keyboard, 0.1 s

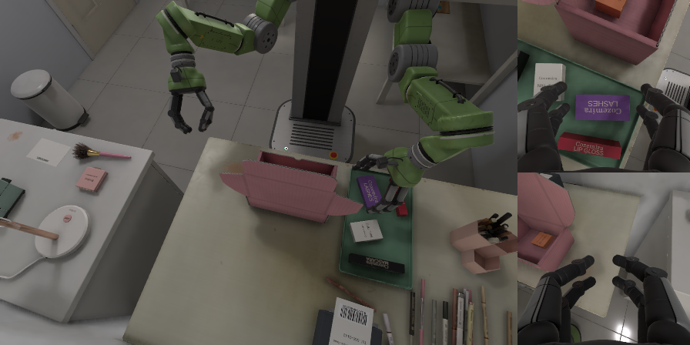R -216 537 419, 7 66 -75, -100 0 -9, 26, tips 18 -21 147, 18 21 146, -18 21 146, -18 -21 146. L 242 640 271, -44 90 -5, -12 0 99, 107, tips 18 62 147, 18 -62 147, -18 -62 147, -18 61 147. Base. Camera 691, -7 89 45, 100 8 0

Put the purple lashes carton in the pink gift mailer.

L> a1 f7 z2
